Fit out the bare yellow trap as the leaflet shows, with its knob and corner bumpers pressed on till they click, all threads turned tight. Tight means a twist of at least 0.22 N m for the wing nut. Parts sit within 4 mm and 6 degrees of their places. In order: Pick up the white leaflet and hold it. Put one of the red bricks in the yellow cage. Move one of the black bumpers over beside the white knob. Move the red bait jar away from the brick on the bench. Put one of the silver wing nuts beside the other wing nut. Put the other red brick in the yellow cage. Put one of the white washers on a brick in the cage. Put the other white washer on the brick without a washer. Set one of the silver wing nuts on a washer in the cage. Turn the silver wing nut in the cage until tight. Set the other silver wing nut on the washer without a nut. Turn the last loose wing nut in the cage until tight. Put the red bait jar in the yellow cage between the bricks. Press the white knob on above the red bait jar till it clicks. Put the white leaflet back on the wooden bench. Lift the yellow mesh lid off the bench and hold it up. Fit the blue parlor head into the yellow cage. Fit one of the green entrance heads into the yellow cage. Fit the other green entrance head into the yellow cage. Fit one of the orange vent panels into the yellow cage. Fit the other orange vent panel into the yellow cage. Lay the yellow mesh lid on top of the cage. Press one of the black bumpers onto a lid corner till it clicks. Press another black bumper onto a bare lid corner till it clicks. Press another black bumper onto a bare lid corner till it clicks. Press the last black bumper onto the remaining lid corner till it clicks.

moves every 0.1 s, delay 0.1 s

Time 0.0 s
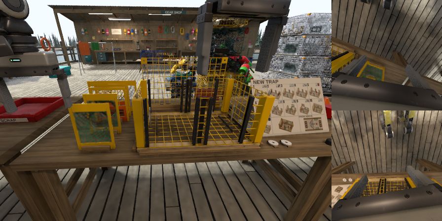C525 R529512314500600500403500475110e585481276 L422537331500600500403500475110e408496262 E485524

hold
E490505
E465516
E435530
E414539
E414540
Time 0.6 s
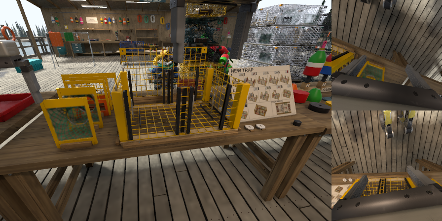C529 R514510318500600500409500459110e576480290 L406535317500600500409500459110e403494246 E476529

E435530
hold
hold
hold
hold
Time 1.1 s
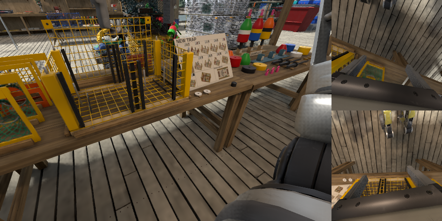C536 R489507319500600500423500436110e556477309 L385532289500600500423500436110e401491220 E460536

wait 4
L499502499499500501500
L497505497498500502500
L495509495497500503500
L493512493496501504500
L491515491495501505500e494507498
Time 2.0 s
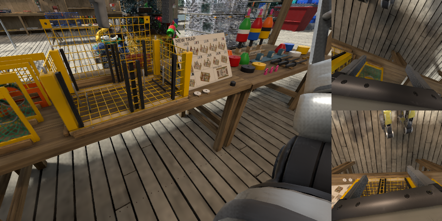C537 R488507319500600500424500436110e556477309 L383535287497600497423495436110e401491220 E460536

L489517489494501506500e492509498
L487520488493502507500e493508498
L486521487492503508500e493508497
L485523486492504510500e492509497
L484523486492505511500e492510496
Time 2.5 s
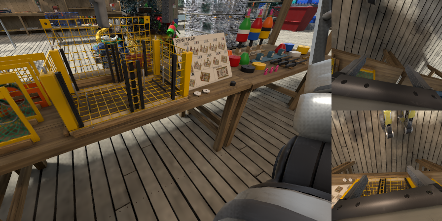C537 R488507319500600500424500436110e556477309 L377544282485598486423480440110e397495219 E460536

L483524488492507512500e492511497
L483524491493509513500e492512498
L483523494494511513500e492513498
L484522498495514514500e493512498
L486522503495517514500e493513499
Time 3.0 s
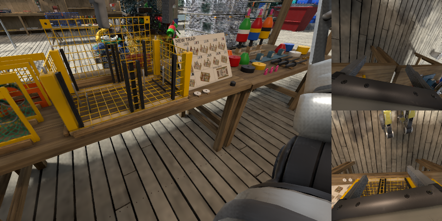C537 R489507319500600500424500436110e556477309 L367558276458588477423452458110e392503217 E460536

L488522507496519514500e493515500
L491520512497521514500e493515499
L495519515497524514500e493516499
L500518519499526514500e493516498
L506516524502527513500e493517496
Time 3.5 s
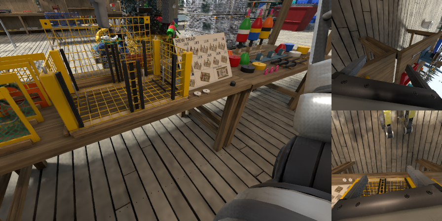C537 R488507319500600500424500436110e556477309 L362569281432573492428432488110e389509216 E460536

L513512532506529511500e493517495
L520504541513531508500e493515491
L527492550522531503500e493512487
L531479551527530498500
L534469547528529495500
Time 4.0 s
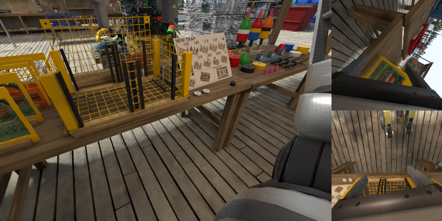C537 R488507319500600500424500436110e556477309 L371572300429556543442419510110e385517213 E460536

L537462539527529494500e494507479
L541458530525529494500e495505479
L545455521522530494500e496505480
L548456511519531496500e496507479
L550459500517531498500e497506479
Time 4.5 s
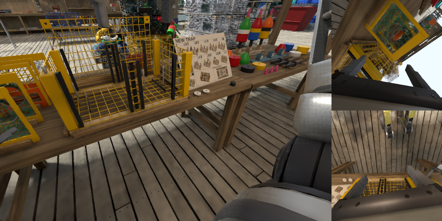C537 R488507319500600500424500436110e556477309 L395550320478526594437423506110e382522201 E460536

L551464490514531500500e498506480
L551470482510532502500e498507479
L549478474506531504500
L545487468504529507500
L541495463501528509500e500507481
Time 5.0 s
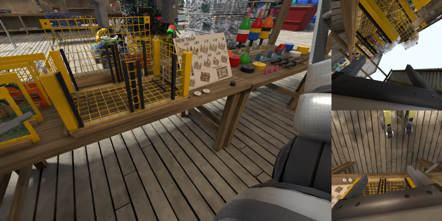C537 R488507319500600500424500436110e556477309 L420536313529508595446419523110e382524192 E460536

L534504459498527511500e501507482
L527512457495524513500e501507480
L521518456493522514500e502505483
L514523456490519515500e502504482
L506526456488516516500e503503484
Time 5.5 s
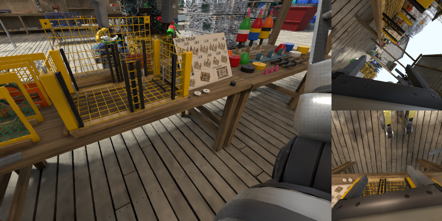C537 R488507319500600500424500436110e556477309 L437539290566524572482413546110e382527181 E460536

L498529457487514518500e503504485
L492531459487511518500e504503485
L486530461486508518500e504502487
L482527463485506518500e503502487
L478525464485504518500e503504488
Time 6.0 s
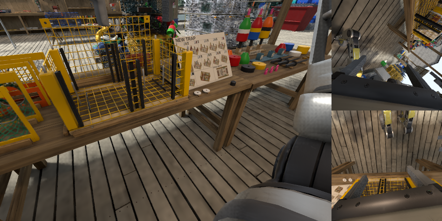C537 R488507319500600500424500436110e556476309 L435556265564563543524430567110e384529171 E460536

L476523466486502517500
L474520468487501517500
L474516470487499516500
L475513472487498515500
L475510474489498514500e502505493
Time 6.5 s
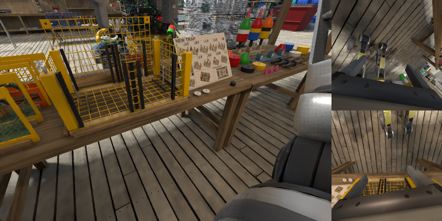C537 R489507319500600500424500436110e556477309 L422567248541588523543459580110e387530165 E460536

L477507476490497512500e503505493
L479506478491496511500
L482503481492497510500
L485502484493497508500
L488502487494498507500
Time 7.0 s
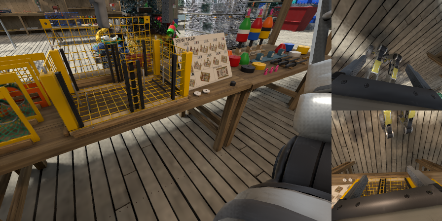C537 R488507319500600500424500436110e556477309 L410570236521598508545483588110e388531161 E460536

L491501490496498505500
L493500493497498504500
L496500496
hold
hold
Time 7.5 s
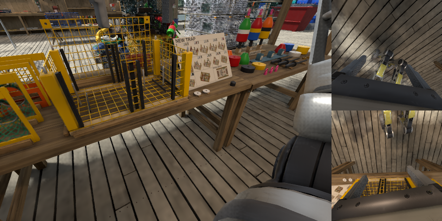C537 R488507319500600500424500436110e556477309 L406571231513599503543492590110e389531160 E460536

L500500500
R500498500 L500498500
R500493500e500493500 L500493500e500494501
R500488500e500487500 L500488500e500488501
R500484500e501482500 L500484500e500482500
R500480500e500480500 L500480500e500480500
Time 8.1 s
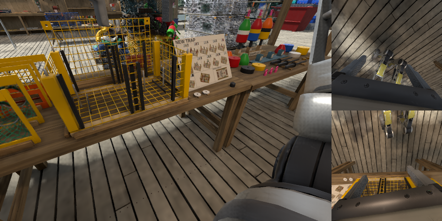C537 R488507319500600500424500436110e556476309 L406570231513599503543492590110e389532160 E460536

R500475500e499478500 L500475500e499478501
R500473500e498478499 L500473500e499477502
R500478500e499479500 L500477500e500479501
R500479500e500479500 L500479500e500479501
R500479500e500479500 L500479500e500479500
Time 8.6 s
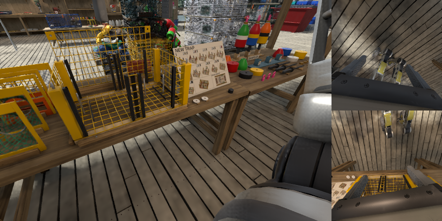C537 R488505319500600500424500436110e555476309 L406569231513599503543491590110e388531160 E460536

R500480500e500480500 L500480500e500479500
R500480500e500480500 L500480500e500480500
R500480500e500480500 L500480500e500480500
R500481500e501480500 L500481500e500480500
R500480500e500480500 L500480500e500480500
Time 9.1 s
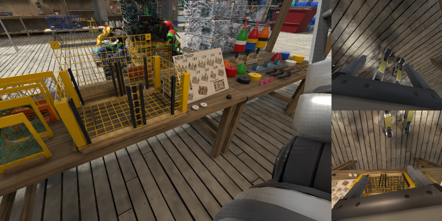C537 R488505319500600500424500436110e555475309 L406569231513599503543492590110e388530160 E460536

R500480500e500480500 L500480500e500480500
R500480500e500480500 L500480500e500480500
R500480500e500480500 L500480500e500480500
R500481500e501480500 L500481500e500480500
R500480500e500480500 L500480500e500480500
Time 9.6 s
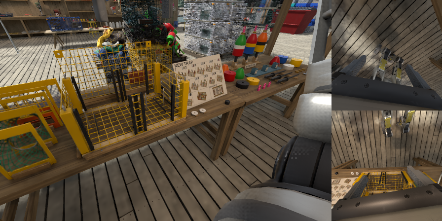C537 R488505319500600500424500436110e555475309 L406569231513599503543492590110e388530160 E460536

R500480500e500480500 L500480500e500480500
R500480500e500480500 L500480500e500480500
R500481500e501480501 L500481500e500480500
R500479500e500479501 L500480500e500479500
R500480500e501479500 L500480500e500478500
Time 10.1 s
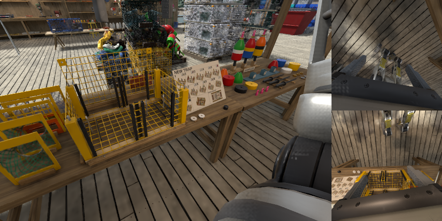C537 R488506319500600500424500436110e555476309 L406569231513599503543492590110e389531160 E460536

R500483500e502480500 L500483500e500479499
R500488500e502484501 L500488500e500484499
R500494500e501491501 L500494500e500491500
L500498500
hold
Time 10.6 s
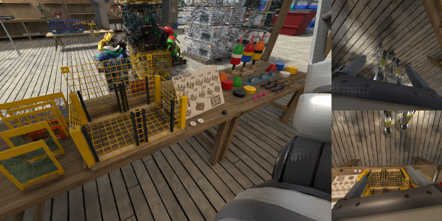C537 R488508319500600500424500436110e556477309 L406571231513599503543492590110e389532160 E460536

hold
hold
R500499500 B500500499
B501500496
B502500490
B503500484
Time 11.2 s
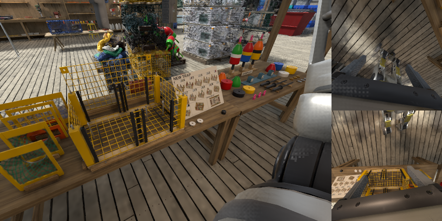C537 R488507319500600500424500436110e556477309 L406571231513599503543491590110e389532160 E460536

B504500479
B505500474
B506500468
B506500463
R501500501 B507499458
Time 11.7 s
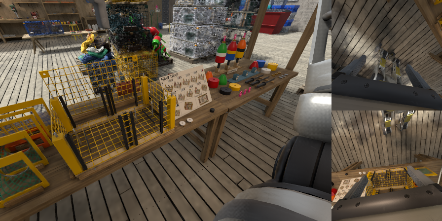C537 R488507319500600500424500436110e555477310 L406571231513599503543491590110e390532158 E460536

B508499454
B510500449
R500500500 L500500501 B510500445
B511499440
B511499436
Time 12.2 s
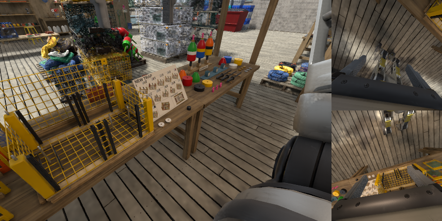C537 R489507319500600500424500436110e555477310 L406571232513599503543491590110e391532157 E460536

B512499433
B513499430
B514499426
B514499423
B514499421
